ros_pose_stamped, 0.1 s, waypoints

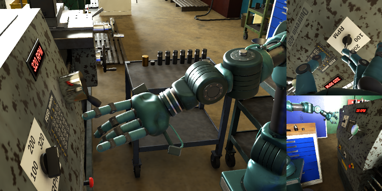R 630 209 1290, 87 3 -49, 35 66 66, 44, tips 0 -34 144, 35 102 130, 12 29 147, -12 29 147, -35 102 130. Camera 640 715 1685, -15 -86 -49, -99 17 1
pose: {position: {x: 0.6300, y: 0.2086, z: 1.2900}, orientation: {x: 0.348, y: 0.789, z: 0.220, w: 0.456}}
gripper: {position: 0.0441}
thumb: {thumb_x: 0.0000, thumb_y: -0.0337, thumb_z: 0.1442}
index: {index_x: 0.0345, index_y: 0.1016, index_z: 0.1297}
middle: {middle_x: 0.0115, middle_y: 0.0286, middle_z: 0.1466}
ring: {ring_x: -0.0115, ring_y: 0.0286, ring_z: 0.1466}
little: {little_x: -0.0345, little_y: 0.1016, little_z: 0.1297}

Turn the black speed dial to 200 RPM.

pose: {position: {x: 0.6449, y: 0.2233, z: 1.2921}, orientation: {x: 0.362, y: 0.760, z: 0.249, w: 0.479}}
gripper: {position: 0.0446}
thumb: {thumb_x: 0.0000, thumb_y: -0.0322, thumb_z: 0.1443}
index: {index_x: 0.0345, index_y: 0.1023, index_z: 0.1288}
middle: {middle_x: 0.0115, middle_y: 0.0294, middle_z: 0.1468}
ring: {ring_x: -0.0115, ring_y: 0.0294, ring_z: 0.1468}
little: {little_x: -0.0345, little_y: 0.1023, little_z: 0.1288}
